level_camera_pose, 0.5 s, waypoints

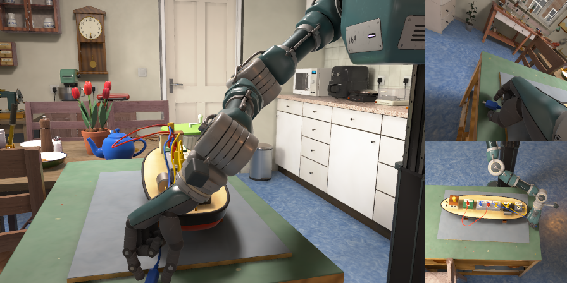R -89 292 481, -2 99 -11, -98 1 19, 13, tips 15 27 125, 15 67 125, 6 43 74, -10 40 66, -21 39 59. Camera 1136, 0 19 98, 100 0 0
R478573370498599489402501519013t500500500i500500500m500500500r500500500l500500500

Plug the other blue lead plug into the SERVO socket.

R478573370498599489402501519001t500510500i500492500
